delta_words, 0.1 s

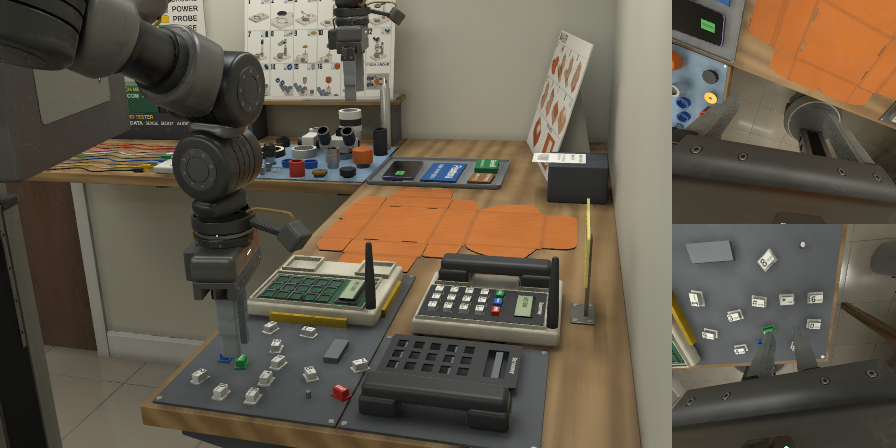R -132 389 773, 0 100 0, -14 0 -99, 24. L 26 211 1455, 0 100 0, -15 0 -99, 110. Base. Camera 1240, -1 31 95, 100 5 0

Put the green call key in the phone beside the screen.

R right 9 down 1 away 18 ccw 2 L away 1 B500500500
